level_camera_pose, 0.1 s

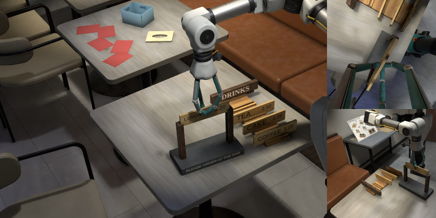R 42 1055 1371, -2 100 -4, 35 -3 -94, 2, tips 0 -10 198, 5 5 197, -2 4 199. Camera 2005, -5 60 80, 100 9 0
R510764593498600496535497406002t500500500i500500500m500500500

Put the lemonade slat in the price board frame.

R510770593500600497535497406036t500526489i472482484m527476482
